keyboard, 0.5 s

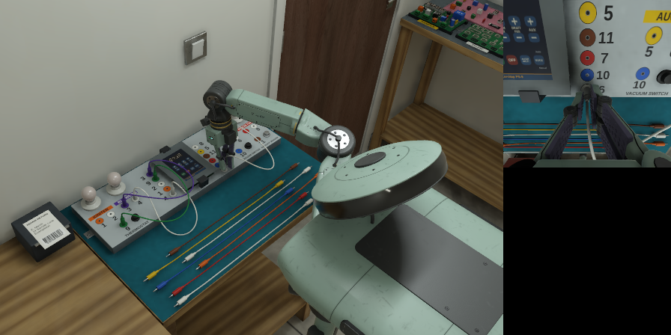R -29 1190 1221, 10 99 -9, 71 0 71, 11. Base. Camera 2112, 3 70 71, 100 -5 0

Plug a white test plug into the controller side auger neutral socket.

> r3 z15
